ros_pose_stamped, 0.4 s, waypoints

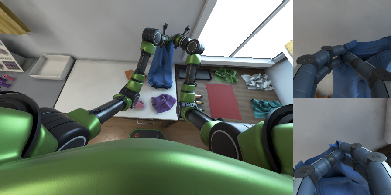R 754 -168 1130, 82 0 -58, -24 -91 -34, 0, tips 0 -6 145, 12 4 147, -12 5 145. L 753 -67 1129, 82 1 -57, -13 -97 -19, 0, tips 0 9 145, 12 -5 147, -12 -6 146. Base. Head 3 66. Camera 95 2 1600, 40 2 -91, 5 -100 0
right_pose: {position: {x: 0.7539, y: -0.1683, z: 1.1295}, orientation: {x: -0.867, y: 0.192, z: -0.449, w: 0.099}}
right_gripper: {position: 0.0000}
right_thumb: {thumb_x: 0.0000, thumb_y: -0.0061, thumb_z: 0.1452}
right_index: {index_x: 0.0115, index_y: 0.0044, index_z: 0.1473}
right_middle: {middle_x: -0.0115, middle_y: 0.0053, middle_z: 0.1452}
left_pose: {position: {x: 0.7534, y: -0.0675, z: 1.1286}, orientation: {x: -0.882, y: 0.101, z: -0.458, w: 0.056}}
left_gripper: {position: 0.0000}
left_thumb: {thumb_x: 0.0000, thumb_y: 0.0094, thumb_z: 0.1453}
left_index: {index_x: 0.0115, index_y: -0.0050, index_z: 0.1467}
left_middle: {middle_x: -0.0115, middle_y: -0.0062, middle_z: 0.1465}
base: {forward: 0.0000, left: 0.0000, turn_left: 0.000}
head: {pan: 0.049, tilt: 1.151}

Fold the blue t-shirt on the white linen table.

right_pose: {position: {x: 0.7806, y: -0.1671, z: 1.0902}, orientation: {x: -0.866, y: 0.186, z: -0.453, w: 0.099}}
right_thumb: {thumb_x: 0.0000, thumb_y: 0.0186, thumb_z: 0.1303}
right_index: {index_x: 0.0115, index_y: -0.0176, index_z: 0.1354}
right_middle: {middle_x: -0.0115, middle_y: -0.0113, middle_z: 0.1367}
left_pose: {position: {x: 0.7798, y: -0.0665, z: 1.0889}, orientation: {x: -0.882, y: 0.098, z: -0.459, w: 0.052}}
left_gripper: {position: 0.0003}
left_thumb: {thumb_x: 0.0000, thumb_y: -0.0169, thumb_z: 0.1305}
left_index: {index_x: 0.0115, index_y: 0.0168, index_z: 0.1355}
left_middle: {middle_x: -0.0115, middle_y: 0.0136, middle_z: 0.1360}
base: {forward: 0.0001, left: 0.0001, turn_left: 0.000}
